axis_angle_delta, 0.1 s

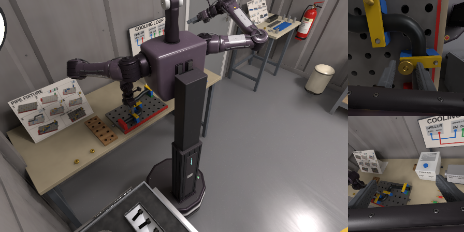R 375 -381 566, 62 61 -50, 51 -79 -33, 110. L 316 165 95, 0 0 -100, -100 -2 0, 37. Base. Camera -759 553 1126, 58 -41 -70, -57 -82 0

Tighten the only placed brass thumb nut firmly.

right position: 0.0 0.0 0.0
left position: 0.0 0.0 0.0; rotation: 0.01 -0.01 1.00 27.0
base: 0.0 0.0 0.0
